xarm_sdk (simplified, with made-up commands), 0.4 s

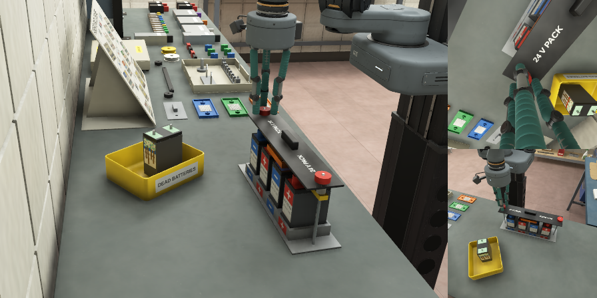R 461 184 153, 0 0 -100, 17 98 0, 29. Camera 779 1178 561, -20 -87 -45, -98 21 4
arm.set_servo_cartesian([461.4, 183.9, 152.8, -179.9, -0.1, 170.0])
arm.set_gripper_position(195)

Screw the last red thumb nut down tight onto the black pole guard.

arm.set_servo_cartesian([461.4, 183.9, 152.8, -180.0, -0.1, 127.1])
arm.set_gripper_position(130)
